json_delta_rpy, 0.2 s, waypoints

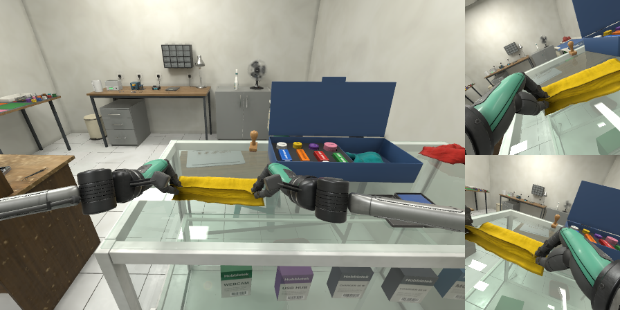R 577 -67 28, 37 46 -81, 91 -1 42, 0, tips 15 37 125, 23 49 125, 7 49 126, -10 43 56, -22 42 51. L 585 150 31, 40 -31 -86, -91 1 -42, 0, tips 14 -39 125, 24 -48 125, 5 -51 126, -10 -43 56, -22 -42 51. Base. Head 0 23. Camera 129 0 367, 89 0 -46, 0 -100 0

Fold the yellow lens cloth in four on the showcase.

{"right": {"position": {"x": 0.0, "y": -0.7, "z": -0.1}, "rotation": {"roll": -0.1, "pitch": 0.0, "yaw": 0.0}, "thumb": {"thumb_x": 1.5, "thumb_y": 12.0, "thumb_z": -4.5}, "index": {"index_x": -0.5, "index_y": -1.5, "index_z": -1.5}, "middle": {"middle_x": -1.0, "middle_y": -1.5, "middle_z": -3.0}, "ring": {"ring_x": 0.0, "ring_y": 0.0, "ring_z": 2.0}, "little": {"little_x": 0.5, "little_y": -0.5, "little_z": 2.0}}, "left": {"position": {"x": 0.1, "y": 1.1, "z": -0.4}, "rotation": {"roll": 0.1, "pitch": 0.0, "yaw": 0.1}, "thumb": {"thumb_x": 1.5, "thumb_y": -9.0, "thumb_z": -4.0}, "index": {"index_x": -1.5, "index_y": 0.5, "index_z": -1.0}, "middle": {"middle_x": 1.0, "middle_y": 2.5, "middle_z": -3.0}, "ring": {"ring_x": 0.0, "ring_y": 1.0, "ring_z": 2.0}, "little": {"little_x": 0.5, "little_y": 0.5, "little_z": 2.0}}, "base": {"forward": 0.0, "left": 0.1, "turn_left": 0.0}}
